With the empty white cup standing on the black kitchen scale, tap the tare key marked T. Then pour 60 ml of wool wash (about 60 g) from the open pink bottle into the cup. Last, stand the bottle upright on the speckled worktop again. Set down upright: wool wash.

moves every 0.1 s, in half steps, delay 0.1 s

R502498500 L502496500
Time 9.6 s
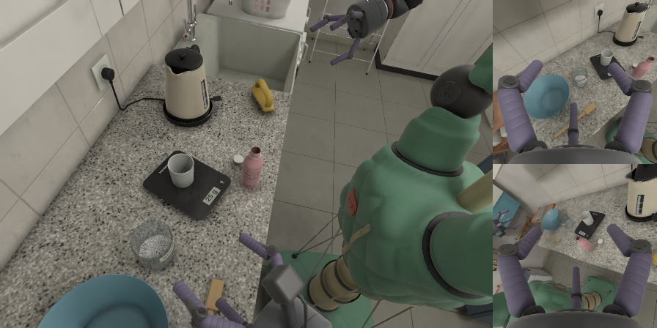C553 R555588411417537459457505590102e638502385 L498594274432535564557469576102e599510245

R502502498498500500500 L504502508
R500512494496502498500 L505508518500502498483
R497530486492506492500 L508524540498504496500
R493550476485510489500 L511540564498506494472
R488568469479514485500 L514556585498508492500
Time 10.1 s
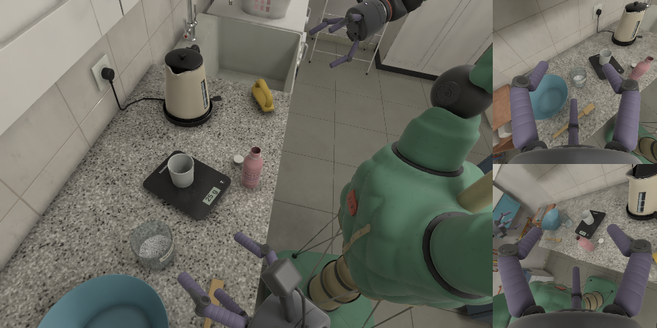C553 R555590410417537459459508591102e637502387 L499596277433536565557469576085e599510245

R486580463477516483500 L517566599498510492473
R484584461475516481500 L517572605496510490500
R486586459475516481500 L517574605496510490474
R484586459475516481500 L515574605496510490500
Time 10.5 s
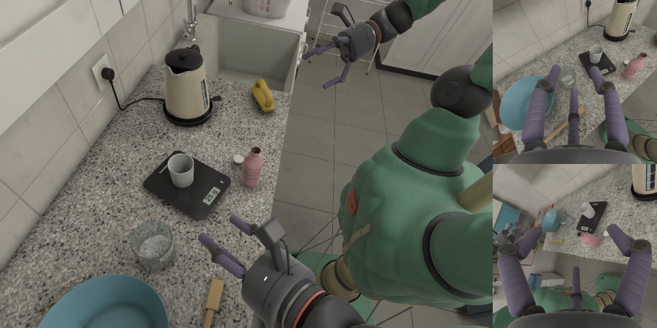C553 R552603404417540461468524592102e635505394 L501608293439540568559467573051e591513246

R484586459475516481500 L515576605496512490474
R482586459475516479500 L515578603496512490500
R482586461475516479500 L515580601496512490473
R480586461475518479500 L513580599498510492500
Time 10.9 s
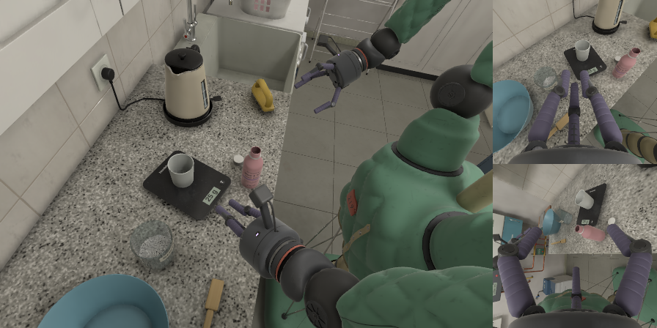C553 R548619397418543462480541589102e628512405 L503622312446546570562465570017e580520251

R480586461475518481500 L511582598498510490500
R478586461475518481500 L509584598498510490500
R476586461475516481500 L507586596496510490500
R474584463477516481500 L505588592496510492500
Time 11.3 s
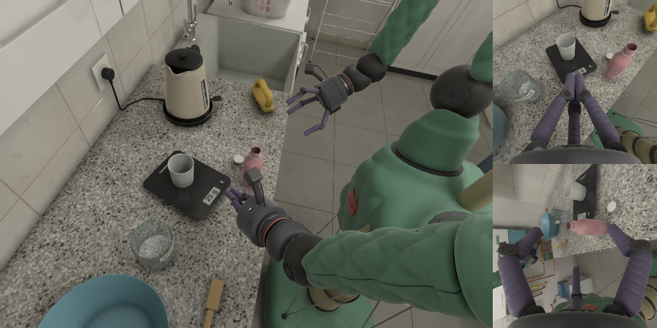C553 R544635390420547463495556583102e617522414 L505636330454551573564463567002e567529259

R472584463477516481500 L502592588496510492500
R470580467477516481500 L500592580498510492500
R468576470477516481500 L498590570498510490500
R473560475481514485500 L495576552498508492500
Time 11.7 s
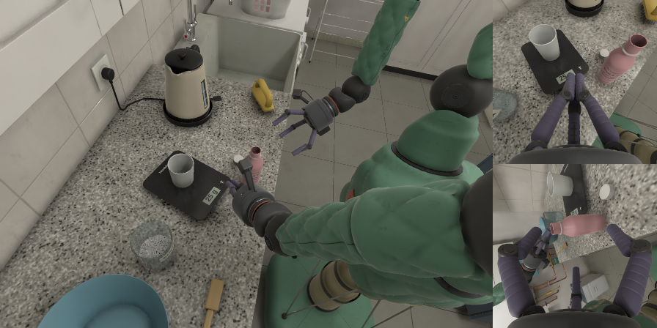C553 R539650384422551463510568573102e604535420 L505653346461555574567461564002e555542270

R481542481488510491500 L494556534
R490522491494506494500 L497532516498502498500
R498508494 L500512506
hold
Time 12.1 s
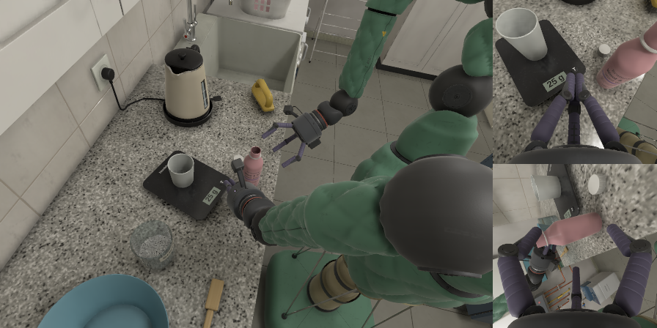C553 R534659380423553463519573565102e596543421 L504665353466557575567459562002e548551277

R502498498500500500500
hold
hold
hold
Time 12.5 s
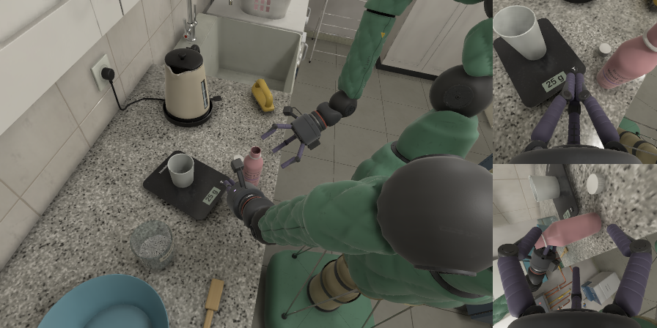C553 R534660380423553464520573565102e596543421 L504665354467558575567459562002e548552277

L502496498
R504492498 L504494496
hold
hold
hold
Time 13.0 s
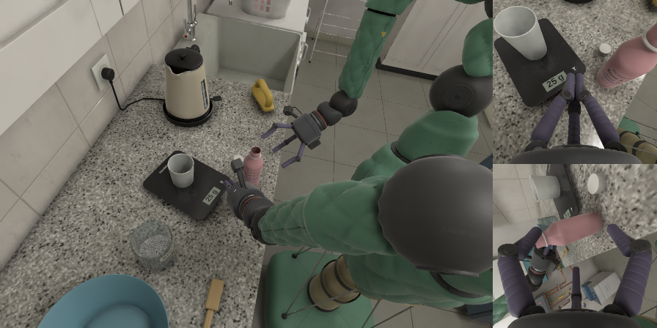C553 R534659380423553464520573565102e596543421 L504665353466558575567459562002e548551277

L502496500
hold
R500498498 L500496502
R488508493 L497500510
R473520485 L489506525
R449538475 L482516543502500500500
R430550465 L475524553
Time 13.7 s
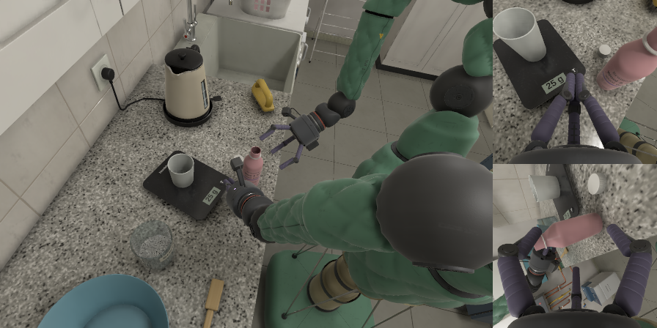C553 R532661379424553464520573565102e594545420 L503665355467558575567459562002e548552278

R428552464 L478534549
R436542467 L484538537
R455530474 L495538518
R469520480 L500532506
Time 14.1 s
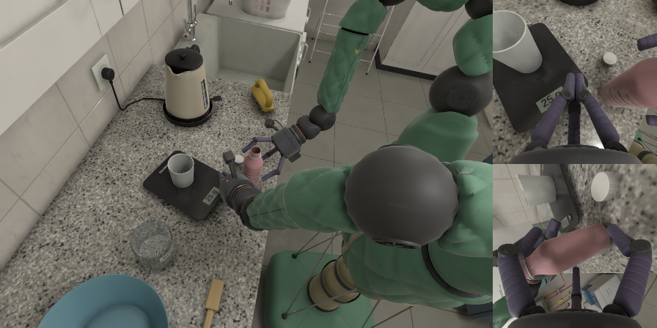C553 R520670374424553463520573565102e583554417 L499671364467557575567459561002e544559285

R481512487 L504526500
R488506493500500500467 L502522498
L502518498
L502512498
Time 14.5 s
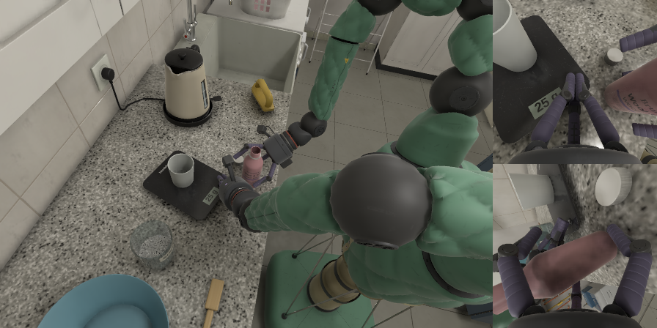C553 R515673371424553463520573565102e579558415 L499677365467557575567459561002e543564287

hold
L502508498
L502496496
L501478490498502498500
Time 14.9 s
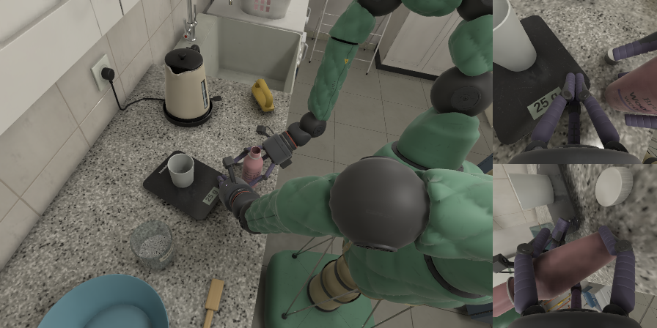C553 R515673371424553463520573565076e579558414 L499677365466556576568459561002e542565287

L499450472500502500500
R502496498 L498424452502502502540
R502490498 L497416434504502502540
R502480498 L498418422504504500540
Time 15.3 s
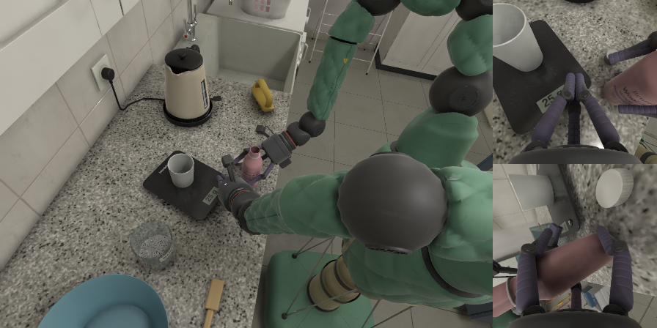C553 R515673371424553463520573565076e579558414 L498671361467556576568459561002e544559283

R502462498 L496424414502504500540
R502446498 L495428408502504502540
R502436498 L495432406502504502540
R504436498 L495434406504504502540
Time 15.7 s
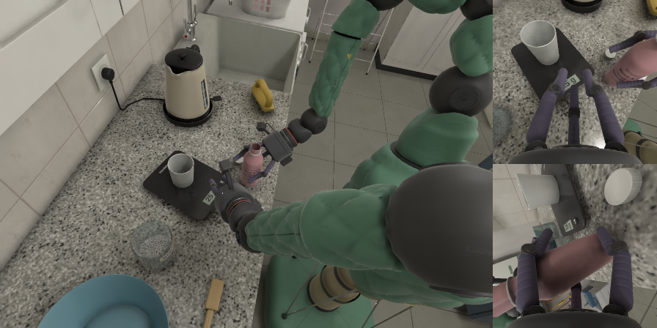C553 R514669371423553464520573565076e581553414 L497658347468555577569458559039e548547271

R502446498 L495438410504504500540
R502462500 L496444418504504500530
R502478500500500500504 L497458436
L498470458
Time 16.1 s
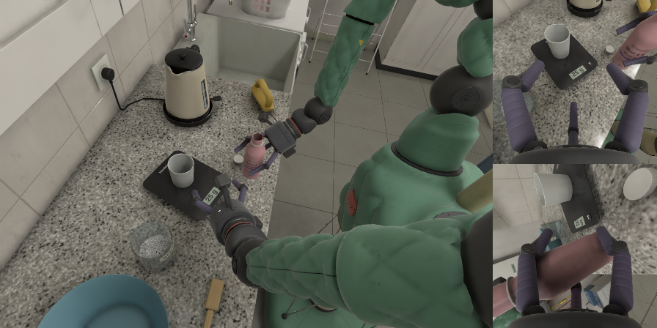C553 R515659371424553464520573565075e585545412 L496647331469553579571457556102e553539259

L501484478
hold
hold
hold
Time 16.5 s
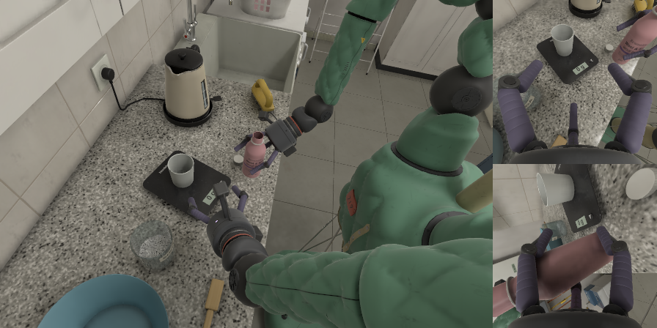C553 R515658371424553464520573565075e585544412 L496644326470553579571457556102e555537256

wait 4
L502496502
hold
hold
hold
R498496508502496504500
R491496520508494506500
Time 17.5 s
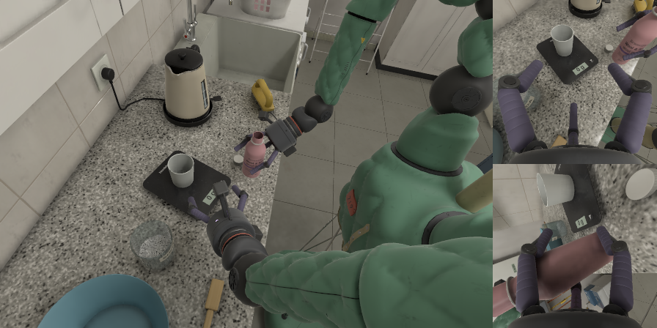C553 R515658371424553464520573565076e585544412 L496643326470553579571457556102e555537256

R476496539516488509500
R461494552525484513500
R445494559531480516500
R431492558535480518500
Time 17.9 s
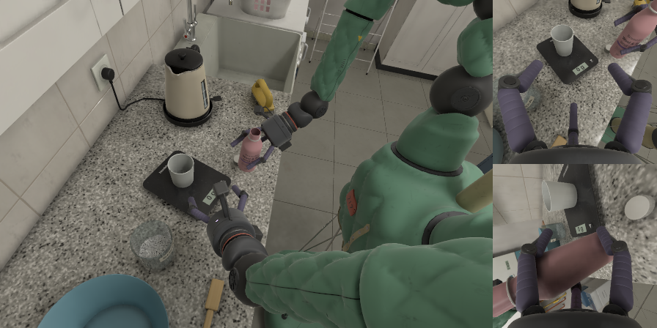C553 R511658377423552463512568572076e585545414 L496643326470553579571457556102e555537256

R419492552537480518500
R410492545537482518500
R404490535537482520500
R399490527537484520500
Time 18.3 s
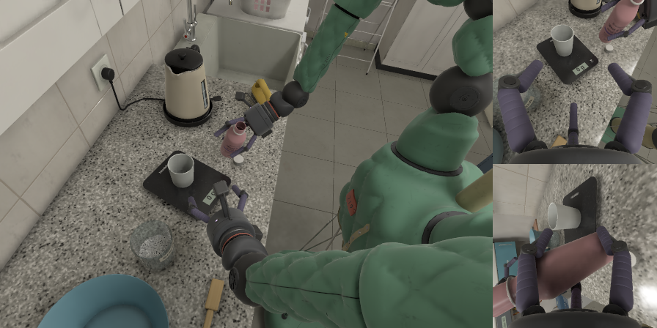C553 R497658386422552465496552585076e581547416 L496643326470553579571457556102e555537256

R395490517539484520500
R394490509539484520500
R396490503539484518500
R400490497539484518500
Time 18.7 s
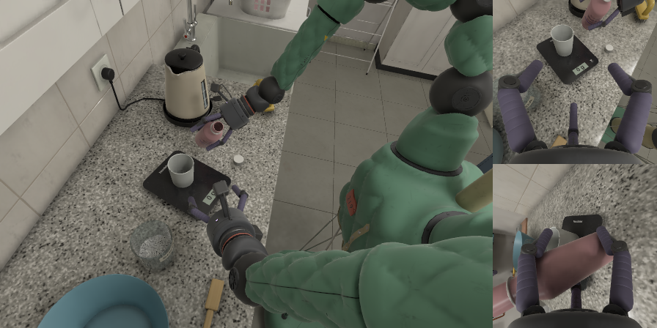C553 R478657390419550468481529594076e574552414 L496643326470553579571457556102e555537256

R403488491539484518500
R411490486539484518500
R419490482539484516500
R429492480539484516500
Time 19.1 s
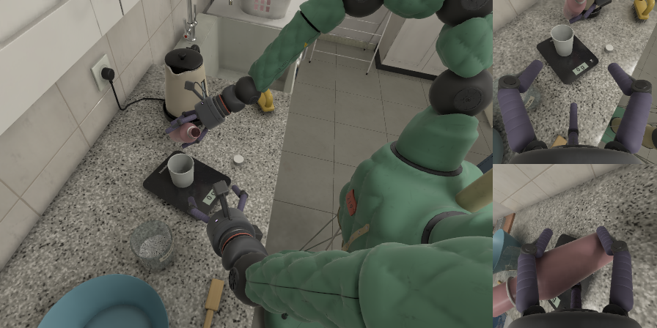C553 R461656389417548471470504595076e567558409 L496643326470553579571457556102e555537256

R439492477539482516500
R451494476539482514500
R465494478539482512500
R477494479537482512500
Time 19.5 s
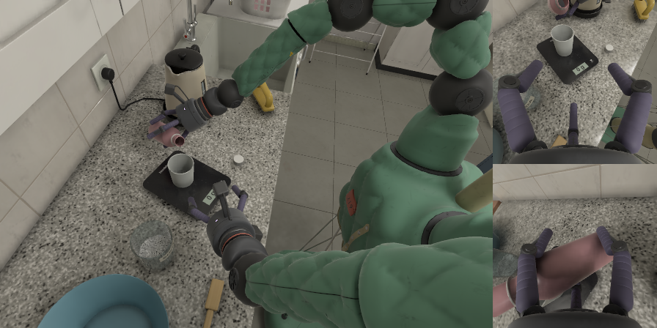C553 R449655386416547474460479589076e562564404 L496643326470553579571457556102e555537256

R487496485528484509500
R494496492520488507500
R500496496
hold
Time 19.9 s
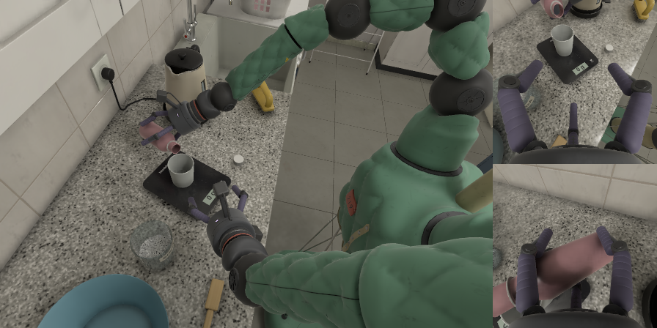C553 R445655383416547474454461579076e561566401 L496643326470553579571457556102e555537256

hold
hold
R500496496512494505500
R496496492524488509500
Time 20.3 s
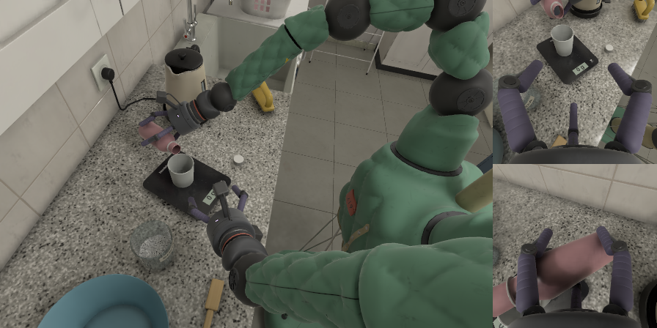C553 R445655383416547474453459578076e561567401 L496643326470553579571457556102e555537256

R493496488533484510500
R493492486533484510500
R495490486531484510500
R497488486530484508500
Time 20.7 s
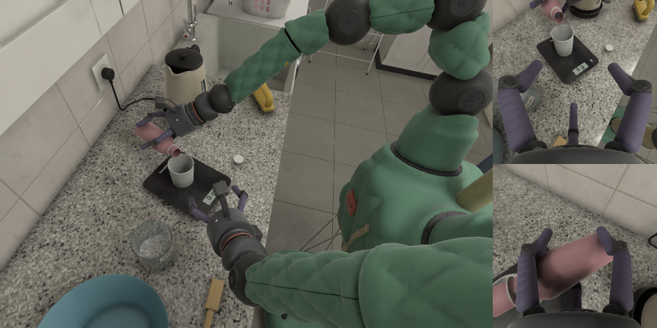C553 R443655381415547475450444566076e561569399 L496643326470553579571457556102e555537256

R497486486530482508500
R497484484528482509500
R499486484524486507500
R501488486518490505500
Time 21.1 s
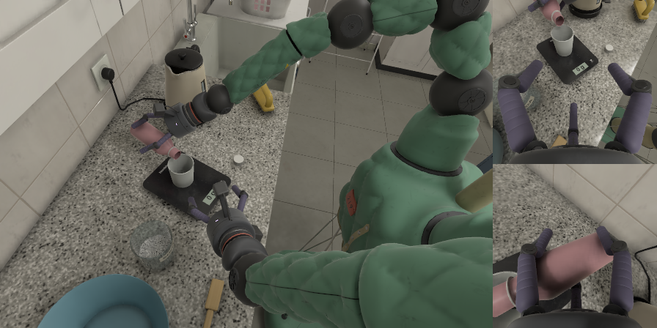C553 R442654379415547475447431549076e562569397 L496643326470553579571457556102e555537256

R502490492510494503500
hold
hold
hold
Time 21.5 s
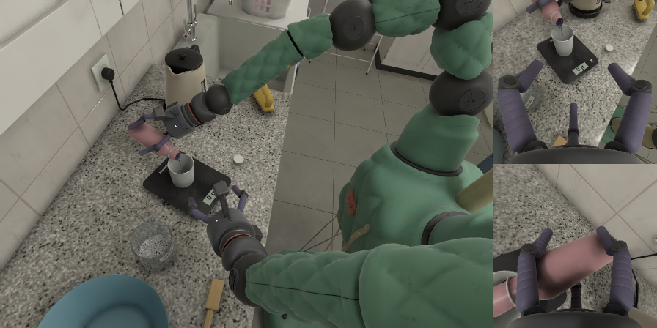C553 R442652377415547475447426541076e563569396 L496643326470553579571457556102e555537256

hold
hold
hold
hold
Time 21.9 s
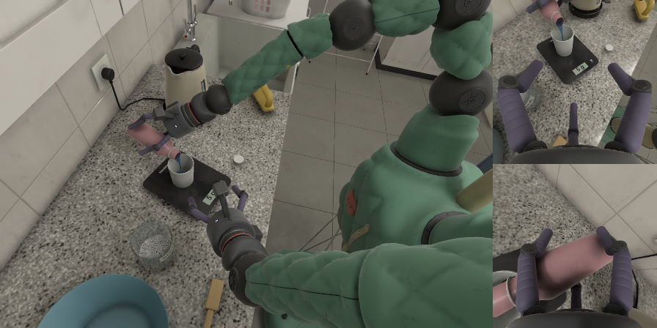C553 R442652377415547475447426541076e563569396 L496643326470553579571457556102e555537256

hold
hold
hold
hold
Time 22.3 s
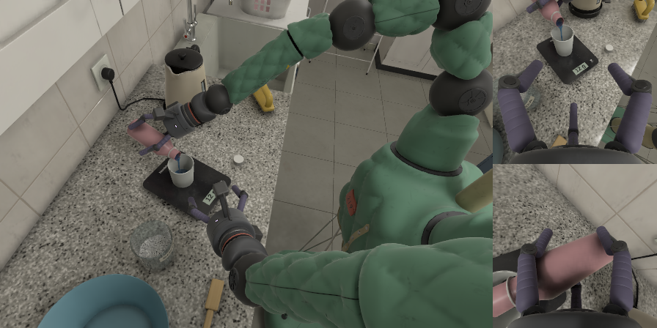C553 R442652377415547475447426541076e563569396 L496643326470553579571457556102e555537256

hold
hold
hold
hold
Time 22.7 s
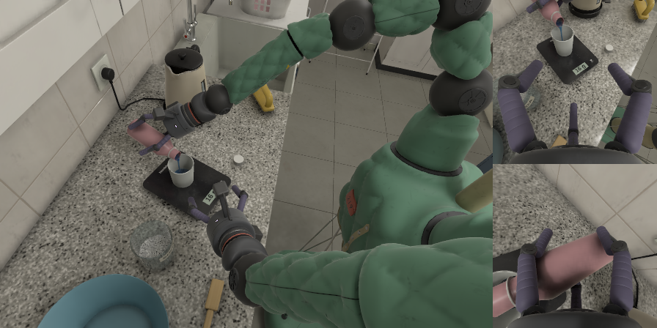C553 R442652377415547475447426541076e563569396 L496643326470553579571457556102e555537256

hold
R502492496508496502500
R501488490514492505500
R501484486520490507500
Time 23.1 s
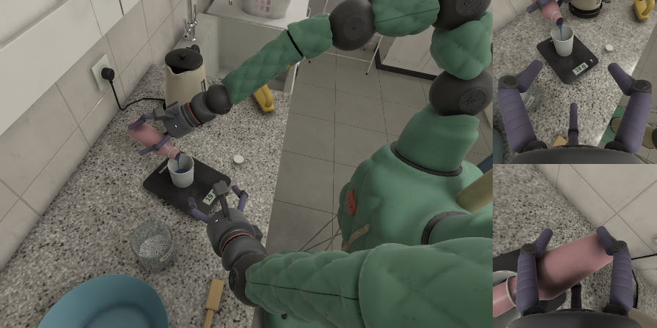C553 R442652377415547475447425540075e563569396 L496643326470553579571457556102e555537256

R503486486520490505500
R501488490514492503500
R502492494506496502500
R502494498
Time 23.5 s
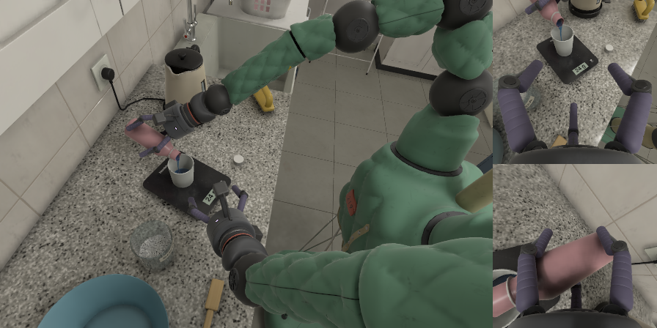C553 R442651375415547475447420528075e564569394 L496643326470553579571457556102e555537256

hold
hold
hold
hold
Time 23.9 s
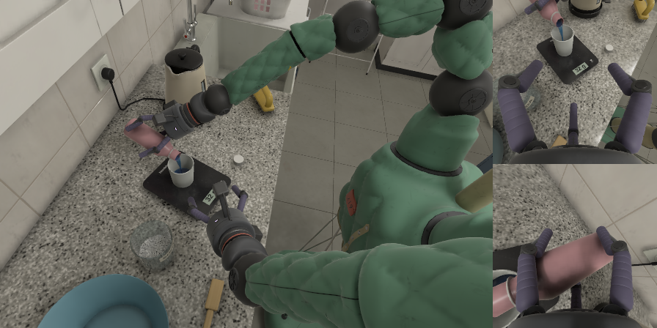C553 R442650375415547475447419527075e564569394 L496643326470553579571457556102e555537256

hold
hold
hold
hold
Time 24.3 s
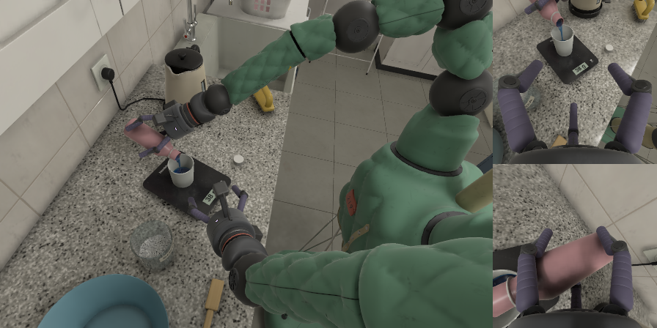C553 R442650375415547475447419527075e564569394 L496643326470553579571457556102e555537256

hold
hold
hold
hold
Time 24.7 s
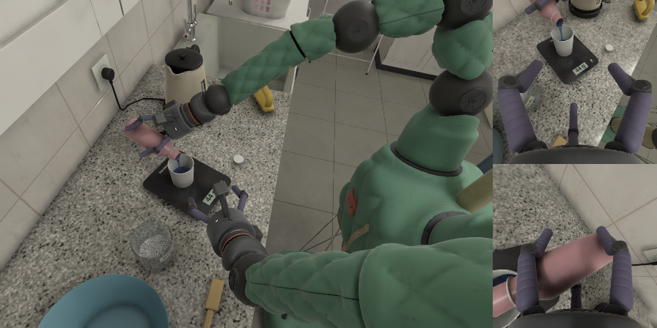C553 R442650375415547475447419527075e564569394 L496643326470553579571457556102e555537256

hold
hold
R504502508490506497500
R505508514480512493500
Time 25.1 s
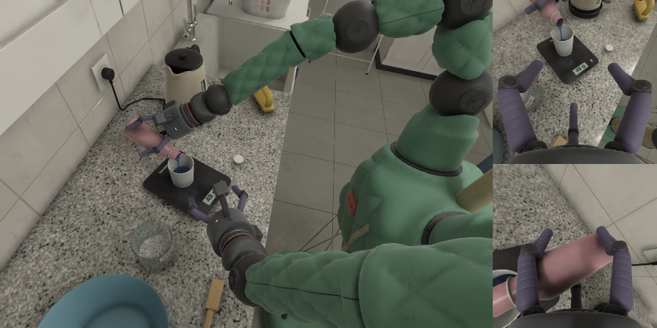C553 R442650375415547475447419527075e564569394 L496643326470553579571457556102e555537256

R507514522470518492500
R507516522465520490500
R509516524461522490500
R509512524461522488500
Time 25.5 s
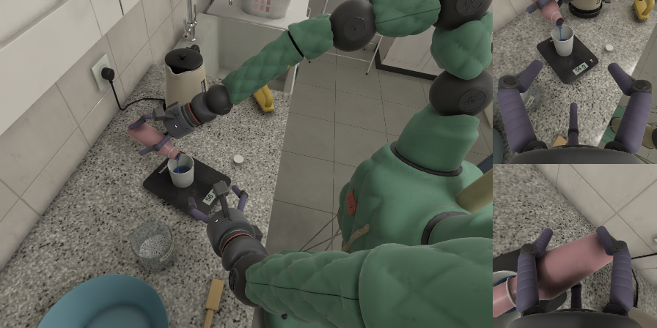C553 R442653378415547475447427544075e563570396 L496643326470553579571457556102e555537256

R511508521459522488500
R511502517461522488500
R513500515461522488500
R515498513461522488500
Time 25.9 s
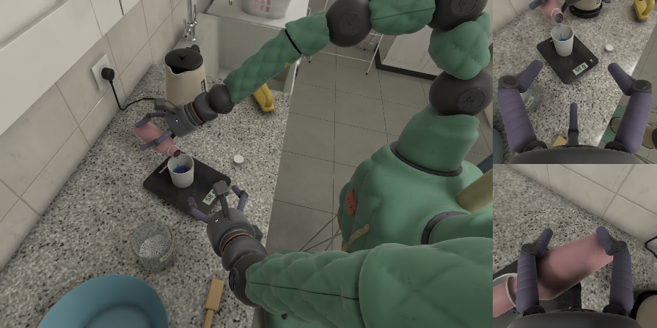C553 R444655381415547475450445567075e562569399 L496643326470553579571457556102e555537256

R519496515459522488500
R525496517459520488500
R535494520461520488500
R549496524461520486500
